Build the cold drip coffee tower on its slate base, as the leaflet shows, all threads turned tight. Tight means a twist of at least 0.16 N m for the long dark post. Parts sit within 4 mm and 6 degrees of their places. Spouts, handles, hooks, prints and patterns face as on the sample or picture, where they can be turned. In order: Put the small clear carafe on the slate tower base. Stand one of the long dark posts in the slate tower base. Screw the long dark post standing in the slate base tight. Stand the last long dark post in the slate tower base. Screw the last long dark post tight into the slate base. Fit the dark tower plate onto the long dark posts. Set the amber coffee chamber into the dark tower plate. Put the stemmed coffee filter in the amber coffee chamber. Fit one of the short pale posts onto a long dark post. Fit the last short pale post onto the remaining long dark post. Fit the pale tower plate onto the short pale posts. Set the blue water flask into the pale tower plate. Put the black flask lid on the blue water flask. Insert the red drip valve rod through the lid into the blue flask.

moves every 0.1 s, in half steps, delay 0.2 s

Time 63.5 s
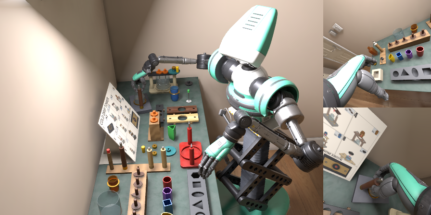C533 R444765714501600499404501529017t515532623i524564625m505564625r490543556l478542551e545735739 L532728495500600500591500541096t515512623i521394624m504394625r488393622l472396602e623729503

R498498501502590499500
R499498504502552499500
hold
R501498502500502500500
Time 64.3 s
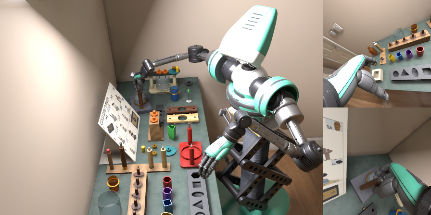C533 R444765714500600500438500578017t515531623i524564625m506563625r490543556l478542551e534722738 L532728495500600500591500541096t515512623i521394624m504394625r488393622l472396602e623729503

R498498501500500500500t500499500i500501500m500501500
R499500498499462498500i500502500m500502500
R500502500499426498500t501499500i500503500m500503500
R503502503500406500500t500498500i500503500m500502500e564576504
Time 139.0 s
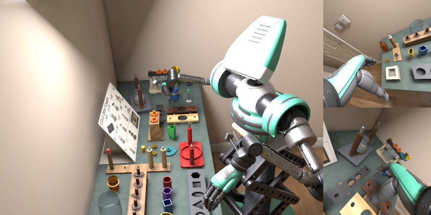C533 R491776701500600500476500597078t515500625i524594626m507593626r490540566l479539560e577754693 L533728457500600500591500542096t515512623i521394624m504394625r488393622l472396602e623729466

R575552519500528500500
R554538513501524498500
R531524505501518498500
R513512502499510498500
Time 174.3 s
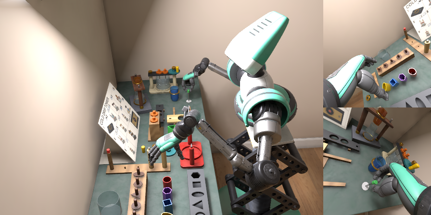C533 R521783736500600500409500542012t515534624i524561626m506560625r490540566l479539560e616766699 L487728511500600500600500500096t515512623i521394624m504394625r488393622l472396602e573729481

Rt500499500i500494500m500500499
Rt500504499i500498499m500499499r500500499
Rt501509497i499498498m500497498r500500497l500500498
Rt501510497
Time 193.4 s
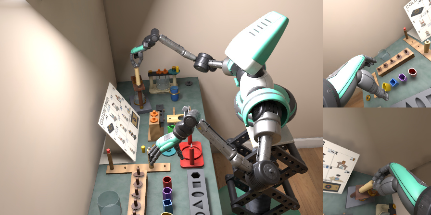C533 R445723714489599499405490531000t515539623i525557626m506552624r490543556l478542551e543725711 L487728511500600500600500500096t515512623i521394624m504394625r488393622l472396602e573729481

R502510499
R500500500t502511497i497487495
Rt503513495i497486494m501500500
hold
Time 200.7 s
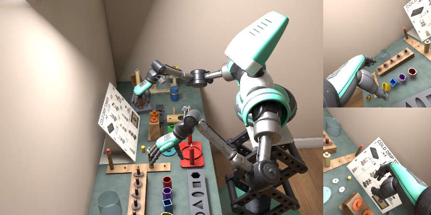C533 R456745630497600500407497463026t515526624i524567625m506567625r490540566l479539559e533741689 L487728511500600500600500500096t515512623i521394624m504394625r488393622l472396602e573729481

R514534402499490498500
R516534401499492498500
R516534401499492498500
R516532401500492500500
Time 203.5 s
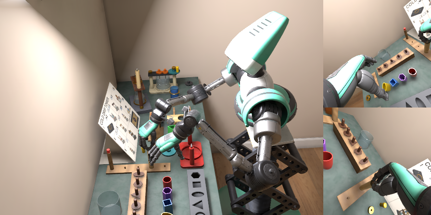C533 R463770581500600499412500452006t515535625i524557626m506556626r490540566l478539560e529747660 L487728511500600500600500500096t515512623i521394624m504394625r488393622l472396602e573729481

Rt501514495i498495498m499496497r500500497l501501498
Rt502518493i499495497m499496496
Rt502516495m499494497r500500497l501501497
Ri498492497m500494497r500500497
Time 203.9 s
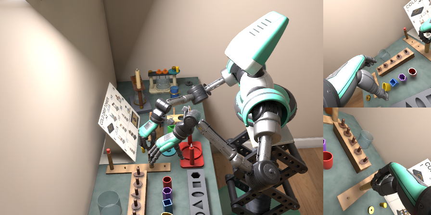C533 R463770580500600499412500452003t515537624i524555626m506555625r490540564l479540558e529747660 L487728511500600500600500500096t515512623i521394624m504394625r488393622l472396602e573729481

Ri497490497r500500497l500500498
Ri497489496r500500497l500500498
Rt501514495r500500497l500500498
R500488500l500501498
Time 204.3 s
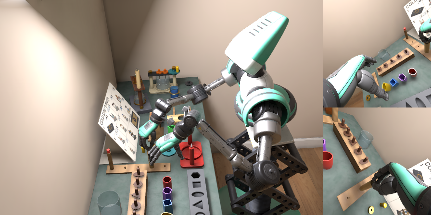C533 R463770580500600499412500452001t516539624i524556626m506554624r490540561l479540555e529747660 L487728511500600500600500500096t515512623i521394624m504394625r488393622l472396602e573729481

R500470500t501515494m500494498r500501497l500501498
R499452502l500501498
R495442512500502500500
R491432524500506500500r499501499l500501499
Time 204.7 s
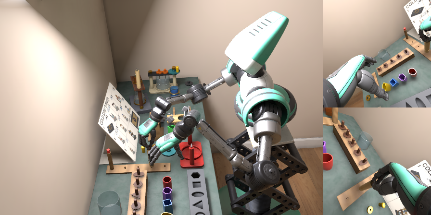C533 R463764581500600499412500452001t516538624i524556626m506553625r491541557l479541552e528745660 L487728511500600500600500500096t515512623i521394624m504394625r488393622l472396602e573729481

R483418539502512499500
R478408551502514499500
R477406555500514500500m500495497r500502499e478440525
R478410557500514500500e478428536
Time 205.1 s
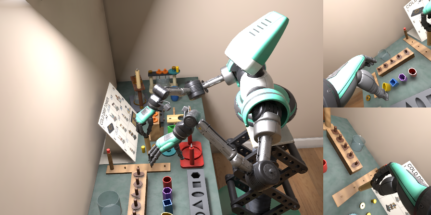C533 R459747588500600500409500458001t516538624i524556626m506553625r490542556l478542551e525738661 L487728511500600500600500500096t515512623i521394624m504394625r488393622l472396602e573729481

R476410558502512499500e480422537
R478424551502510499500e487438527
R484442536500506500500e493454519
R490464522e498470513
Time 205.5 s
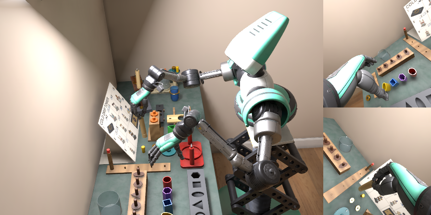C533 R455731599500600500406500466001t516538624i524556626m506553625r490543556l478542551e521726667 L487728511500600500600500500096t515512623i521394624m504394625r488393622l472396602e573729481

R497484509
hold
hold
R500500500
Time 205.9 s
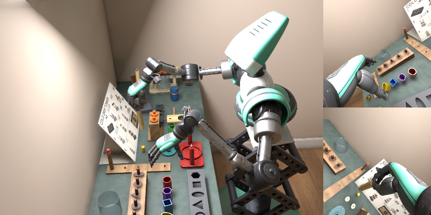C533 R453724603500600500406500467001t516538624i524556626m506553625r490543556l478542551e520719670 L487728511500600500600500500096t515512623i521394624m504394625r488393622l472396602e573729481

B501497498
B504487492
B508473484
B511460477
B514451471
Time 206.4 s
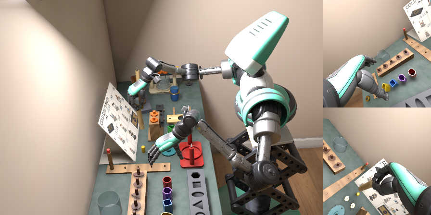C533 R453724605500600501405500468001t516538624i524556626m506553625r490543556l478542551e520719673 L486728513500600501600500499096t515512623i521394624m504394625r488393622l472396602e571729483

B516444466
Rt500515495i497488496m499495498 B516442465
B515443466
B514449469
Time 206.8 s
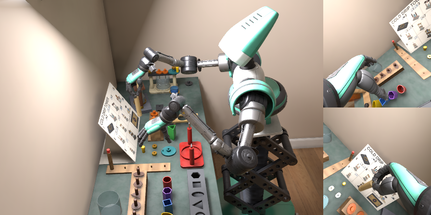C533 R448725639500600500403500476001t516538624i524556626m506553625r490543556l478542551e521719699 L473728545500600500600500491096t515512623i521394624m504394625r488393622l472396602e556729507

B512457474
B509469481
B505482489
hold
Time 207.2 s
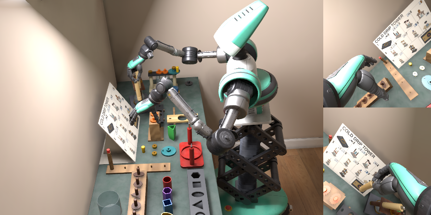C533 R446725677500600499401500485001t515538624i524555626m505553625r490543556l478542551e525719729 L462728580500600500598500482096t515512623i521394624m504394625r488393622l472396602e541729534

hold
hold
hold
hold
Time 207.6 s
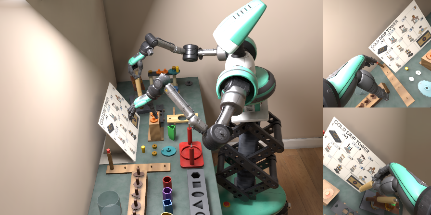C533 R447724683500600500401500487001t515538624i524555626m505553625r490543556l478542551e526719735 L461728586500600500598500480096t515512623i521394624m504394625r488393622l472396602e539729539

hold
hold
hold
R490488514
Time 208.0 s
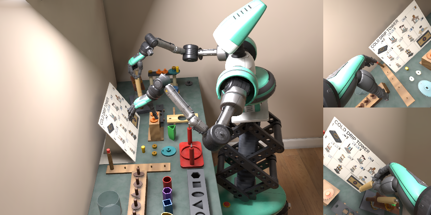C533 R446725684500600500401500487001t515538624i524555626m505553625r490543556l478542551e526719735 L460728587500600500598500480096t515512623i521394624m504394625r488393622l472396602e539729540

R476476537
R462466560
R452462575500502500500
R450458584500506500500t501515494i497488495m500496498
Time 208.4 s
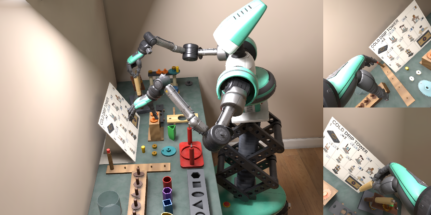C533 R443721689501600500401501487001t515538624i524555626m505553625r490543556l478542551e525715735 L461728586500600500598500480096t515512623i521394624m504394625r488393622l472396602e539729540

R454458587501512502500
R462462593501520502500
R470466601501526502500
R482478606501532502500
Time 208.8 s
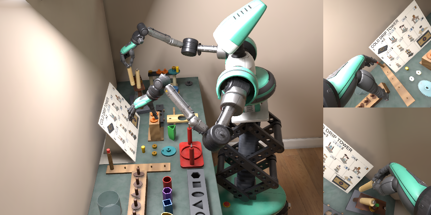C533 R434714704501600500400501491001t515538624i523555626m505553625r490543556l478542551e525708735 L461728587500600500598500480096t515512623i521394624m504394625r488393622l472396602e539729540

R495490608502534501500
R504506608502534501500
R509516606501532502500
R511526603500526500500
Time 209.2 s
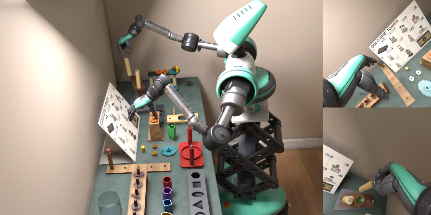C533 R429709729500600500401500516001t515538624i523555626m505553625r490543556l478542551e527702739 L461728587500600500598500480096t515512623i521394624m504394625r488393622l472396602e539729540

R508530596502520499500e520508538
R506526575502516499500e515506527
R503518551500510500500e508506514
R501510525500504500500
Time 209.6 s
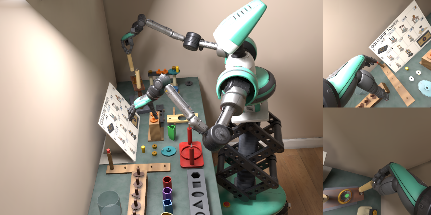C533 R431715751500600500406500534001t515538624i523555626m505553625r490543556l478542551e530705747 L461728587500600500598500480096t515512623i521394624m504394625r488393622l472396602e539729540

hold
hold
hold
hold
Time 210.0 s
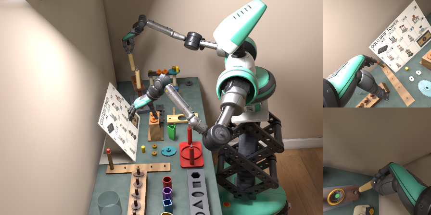C533 R431717756500600500407500537001t515538624i523555626m505553625r490543556l478542551e531705747 L461728587500600500598500480096t515512623i521394624m504394625r488393622l472396602e539729540

R513506488502500506500
R527514477501500510500
R529518479499500509500
R524516482498500507500
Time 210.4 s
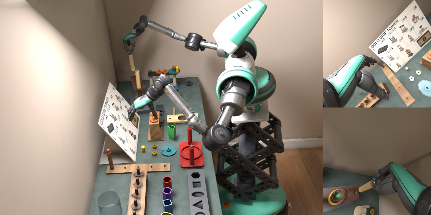C533 R434719753496600501407496537001t515538624i523555626m505553625r490543556l478542551e534711752 L460728586500600500598500480096t515512623i521394624m504394625r488393622l472396602e539729540

R513510488
hold
Ri498487494
hold
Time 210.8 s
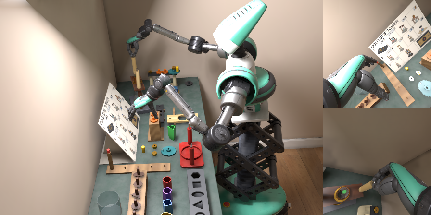C533 R437721751493600500407493537001t515538624i523555626m505553625r490543556l478542551e536715756 L461728587500600500598500480096t515512623i521394624m504394625r488393622l472396602e539729540

hold
hold
R501498502t503516494i497493497m500493496
hold
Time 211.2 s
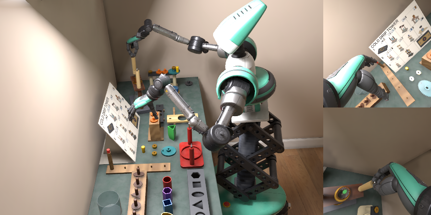C533 R437721751493600500407494537001t513538624i524553625m505554625r490543556l478542551e536715755 L461728587500600500598500480096t515512623i521394624m504394625r488393622l472396602e539729540

hold
R502500501
hold
hold
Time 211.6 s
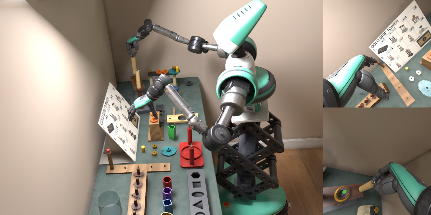C533 R437721751493600500407494537001t514538624i524556625m505553625r490543556l478542551e536715756 L461728587500600500598500480096t515512623i521394624m504394625r488393622l472396602e539729540

R500500500
R500506500
R499510498
R500510500
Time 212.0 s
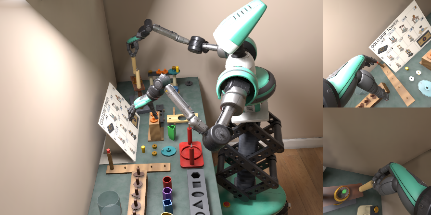C533 R437722751493600500407494537001t514538624i524556625m505553625r490543556l478542551e537715756 L461728587500600500598500480096t515512623i521394624m504394625r488393622l472396602e539729540

R502510499
R502510499
R500512500
R500498500
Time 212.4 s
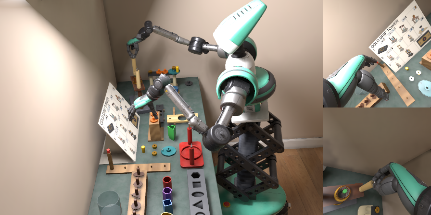C533 R437724751493600500407493537001t514538624i524556625m505553624r490543556l478542551e537717756 L461728587500600500598500480096t515512623i521394624m504394625r488393622l472396602e539729540

hold
hold
Rt501515494i498490496m500494497
R502496499
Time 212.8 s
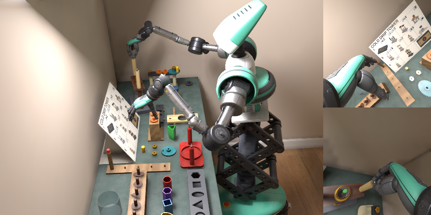C533 R437724751494600500407494537001t514539624i524556626m505553625r490543556l478542551e537717756 L460728587500600500598500480096t515512623i521394624m504394625r488393622l472396602e539729540

hold
R500498500
R502502499
R504506499
R504510501
R502514501
R501520502t500515495m500495498
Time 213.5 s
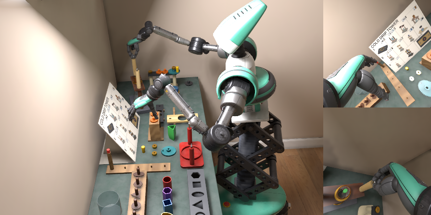C533 R437724751493600500407493537001t514539624i524555625m505553624r490543556l478542551e537717756 L461728586500600500598500480096t515512623i521394624m504394625r488393622l472396602e539729540

R501522502
R501524502
R501526502
R499526502
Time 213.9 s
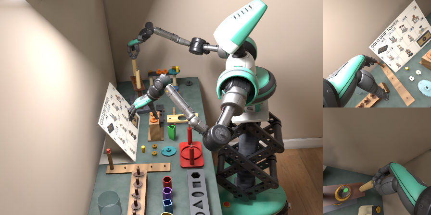C533 R438726751492600500407493537000t514539624i524555625m505553624r490543556l478542551e538719757 L461728586500600500598500480096t515512623i521394624m504394625r488393622l472396602e539729540

R499526502
R501526502
R501526504
R501526504
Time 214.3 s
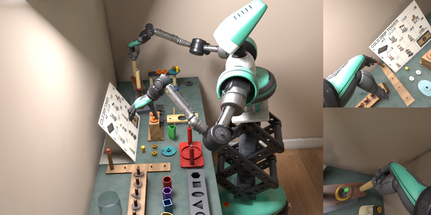C533 R438728751492600500407493537000t513539624i524555625m505553624r490543556l478542551e539720757 L461728586500600500598500480096t515512623i521394624m504394625r488393622l472396602e539729540

R501530502
R501532502
R501536502t504514495m500495498
R499542502
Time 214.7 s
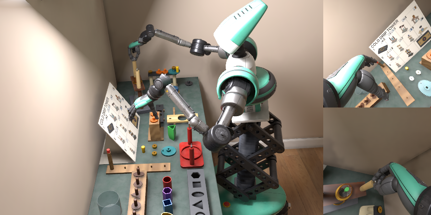C533 R438729751491600500408492537000t512540623i524556625m505552624r490543556l478542551e539721758 L461728586500600500598500480096t515512623i521394624m504394625r488393622l472396602e539729540

R499546504
R501550504
R501556504
R499560504
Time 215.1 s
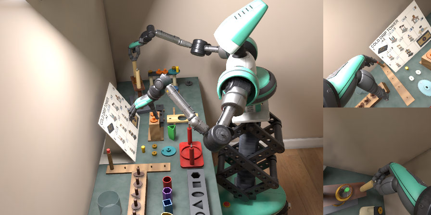C533 R438729750489599501408490537000t513540623i524556625m505552624r490543556l478542551e540722758 L461728586500600500598501480096t515512623i521394624m504394625r488393622l472396602e539729540

R493504504499500498500 L493502504
hold
hold
R502506501
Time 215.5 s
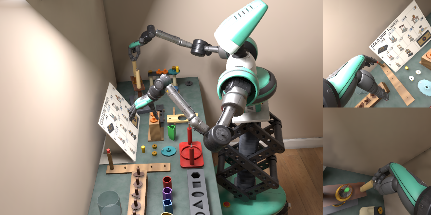C533 R437729751489599500408489537000t513541623i525557626m505551624r490543556l478542551e540722758 L461728587500600500598500480096t515512623i521394624m504394625r488393622l472396602e539730540

hold
hold
R499502502
R499500502t503510496i498492497m500497498
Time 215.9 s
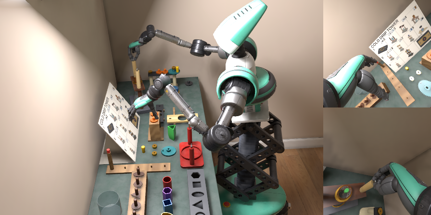C533 R438729751489599500408490537000t513541623i525557626m505551624r490543556l478542551e540722758 L461728586500600500598500480096t515512623i521394624m504394625r488393622l472396602e539729540

R501500502t501503499i499497499m500499499
Rt500499500i500501500m500501500
Rt500499500i500501500m500501500
Rt500498500i500502500m500502500
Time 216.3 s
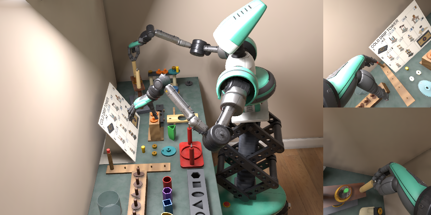C533 R437729751490599500408490537000t513540623i525558626m505552624r490543556l478542551e540722758 L461728587500600500598500480096t515512623i521394624m504394625r488393622l472396602e539729540

Rt500498500i499502500m500503500
Rt500494500i499505499m500508500r500499501l500499501
Rt501491501i499507499m500514501r500499502l500500503
Rt501492501m501513501r500498506l500499504
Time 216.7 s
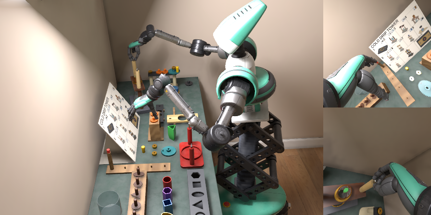C533 R437729751490599500408490537007t513537623i525562626m505556624r490543556l478542551e540722758 L460728587500600500598500480096t515512623i521394624m504394625r488393622l472396602e539729540

Rt501495501i499502500m501506501r500499504l501498506
Rt501497500r500499507l501497504
Rm500499500r500499505l500500502
Ri500499500m500499500r500499503l500500502
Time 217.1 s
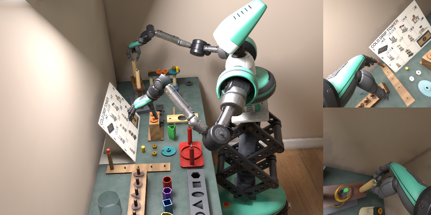C533 R437729751490599500408490537023t514529624i524567625m506567625r490541562l479540557e540722758 L461728587500600500598500480096t515512623i521394624m504394625r488393622l472396602e539729540

Rr500500502
Rr500500501
Rl501499501
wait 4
R503478497500496500500
R508456491502490499500t500496500i500504500m500503500
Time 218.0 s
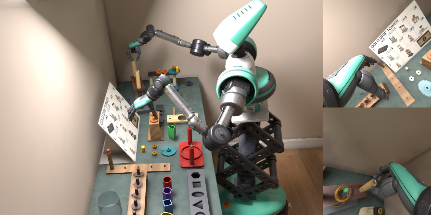C533 R437729751490599500408490537023t515528624i523566625m506566625r490540566l479539560e540722758 L461728587500600500598500480096t515512623i521394624m504394625r488393622l472396602e539729540

R527448477502478499500t500491500i500509500m500509500
R545456461502468499500t500486500i500514500m500514500
R559472453504464499500t500483500i500516500m500517500
R563490447503462497500t500482500i500517500m500517500
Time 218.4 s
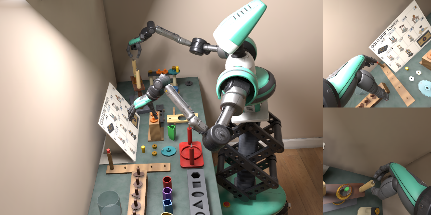C533 R441721747490599500404490526035t515522624i524572625m506572625r490540566l479539560e541719760 L460728586500600500598500480096t515512623i521394624m504394625r488393622l472396602e539729540

R563508445503462495500t500482500i500517500m500517500
R561518446503462495500e532520524
R557526447501460498500
R556532450501460498500
